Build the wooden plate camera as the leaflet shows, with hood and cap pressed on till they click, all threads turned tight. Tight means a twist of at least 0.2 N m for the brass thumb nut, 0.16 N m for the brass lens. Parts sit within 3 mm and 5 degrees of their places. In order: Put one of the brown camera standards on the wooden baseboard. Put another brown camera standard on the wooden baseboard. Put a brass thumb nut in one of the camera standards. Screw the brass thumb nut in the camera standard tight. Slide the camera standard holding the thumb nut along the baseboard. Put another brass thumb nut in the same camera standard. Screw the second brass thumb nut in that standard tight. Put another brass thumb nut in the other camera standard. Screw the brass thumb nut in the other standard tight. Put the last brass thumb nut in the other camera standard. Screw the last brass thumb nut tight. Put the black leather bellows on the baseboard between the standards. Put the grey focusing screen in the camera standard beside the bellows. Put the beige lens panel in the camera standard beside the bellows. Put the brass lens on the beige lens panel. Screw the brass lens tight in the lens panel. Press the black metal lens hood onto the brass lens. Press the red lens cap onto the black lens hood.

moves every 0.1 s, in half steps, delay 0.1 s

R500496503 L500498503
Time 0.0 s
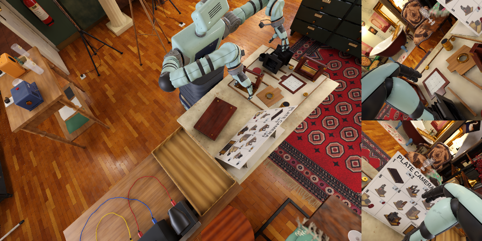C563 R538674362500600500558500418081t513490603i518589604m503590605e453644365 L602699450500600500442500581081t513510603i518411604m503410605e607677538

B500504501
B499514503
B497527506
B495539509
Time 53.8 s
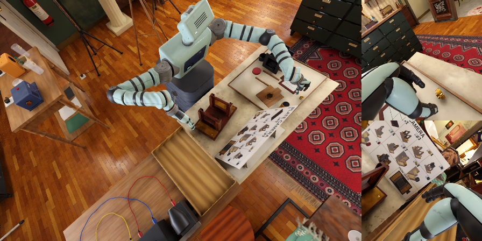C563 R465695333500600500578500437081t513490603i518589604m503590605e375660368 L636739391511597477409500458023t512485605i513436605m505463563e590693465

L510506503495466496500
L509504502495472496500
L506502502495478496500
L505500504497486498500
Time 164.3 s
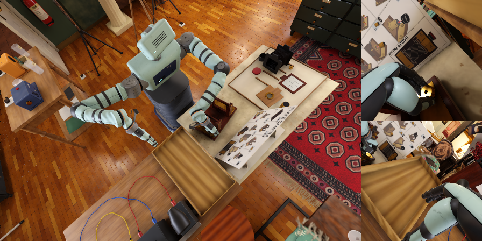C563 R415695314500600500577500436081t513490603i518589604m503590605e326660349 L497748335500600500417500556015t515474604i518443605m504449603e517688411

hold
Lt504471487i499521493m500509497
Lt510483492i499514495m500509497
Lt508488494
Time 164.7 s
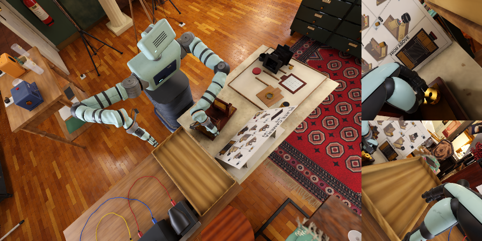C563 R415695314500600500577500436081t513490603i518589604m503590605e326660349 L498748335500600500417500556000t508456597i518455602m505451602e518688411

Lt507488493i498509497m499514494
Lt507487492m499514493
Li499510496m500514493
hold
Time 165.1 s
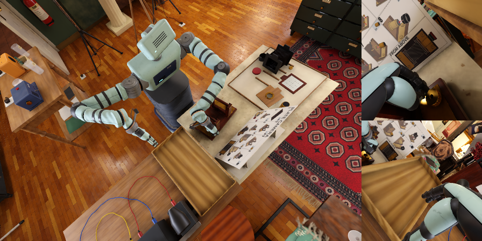C563 R415695314500600500577500436081t513490603i518589604m503590605e326660349 L498748335500600500417500556000t510455598i518456603m503451604e518688411

Lt504495496i500503498m500508496
Lt501513503i501492501m499497500
Lt501527506i501483503m499489502
Lt501527506i501483503m500487502
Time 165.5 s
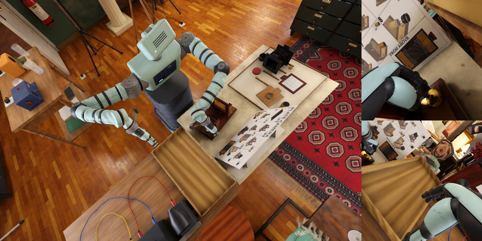C563 R415695314500600500577500436081t513490603i518589604m503590605e326660349 L498748335500600500417500556000t512457598i520455603m506451604e518688411

Lt501529506m499490502
Lt502528505i499496500m499496500
Lt503527504
Lt505524503
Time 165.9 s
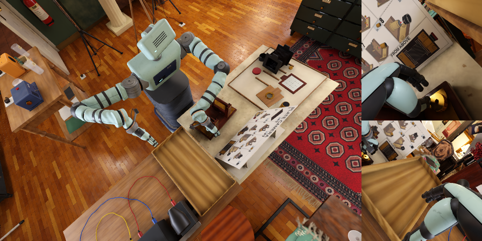C563 R415695314500600500577500436081t513490603i518589604m503590605e326660349 L498747335501600500417501556018t511470601i521439606m506439606e517688411

Lt506523503m500501500
Lt507522502
Lt508521501
Lt509521501
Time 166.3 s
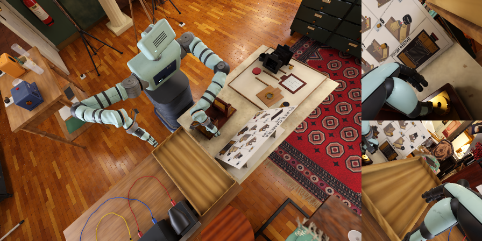C563 R415695314500600500577500436081t513490603i518589604m503590605e326660349 L498747335501600500417501555027t510479604i520439605m505439605e517687410

Lt510520500
Lt511519500
L493502502t512519500i500499500m500499500
L498492493496504505500t512518500
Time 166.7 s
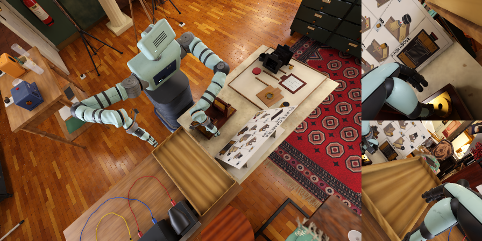C563 R415695314500600500577500436081t513490603i518589604m503590605e326660349 L498747335502600501417501555031t509483604i520439605m505440605e517687410

L499482484498502506500t513517500
L494472491498492506500t514512499
L485470504496482505500t515505500
L476482512496474505500t510498500
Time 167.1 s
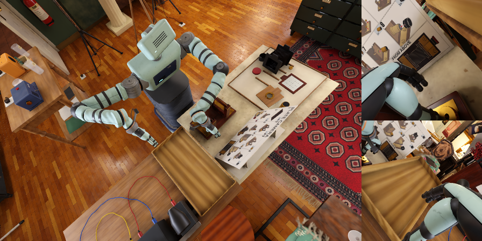C563 R415695314500600500577500436081t513490603i518589604m503590605e326660349 L498745333501600501416501554045t511496605i520438606m505439606e516686409

L474496515499468504500t495487501
L474500515500466503500t491486500
L476500515499466502500t492489500
L480498513499474502500
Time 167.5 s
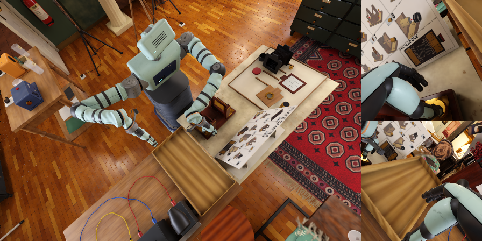C563 R415695314500600500577500436081t513490603i518589604m503590605e326660349 L493743335499600500407499537041t518492605i520438606m505439606e511684406

L484496511500482500500
L491496508500490500500
hold
hold
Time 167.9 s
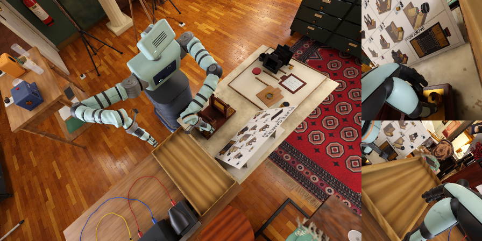C563 R415695314500600500577500436081t513490603i518589604m503590605e326660349 L489743337498600499402499519033t513484605i520438606m505439606e507682403

hold
L493516502501502498500t500498500i500501500m500501500
L489532502502502497500
L492522501501502498500
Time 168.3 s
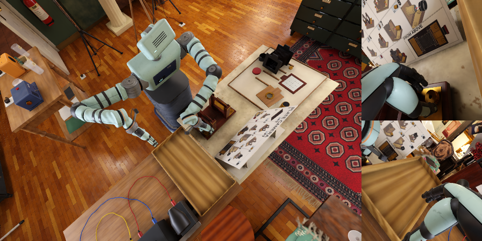C563 R415695314500600500577500436081t513490603i518589604m503590605e326660349 L488746337499600500402499520032t513483605i520439606m505439605e506683403

hold
L500498503
hold
hold
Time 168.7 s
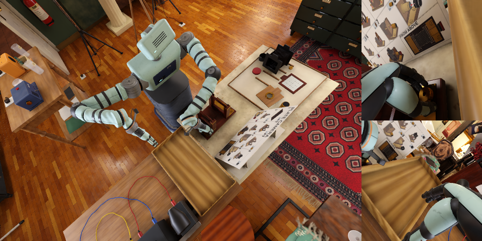C563 R415695314500600500577500436081t513490603i518589604m503590605e326660349 L488748336500600500402500521030t513482605i520439605m505440605e505685402

hold
L499496504t500494500i500506500m500505500
L499494504
Lt500494500i500506500m500506500
Lt500494500i500506500m500506500
Lt501491497i499505498m500504498
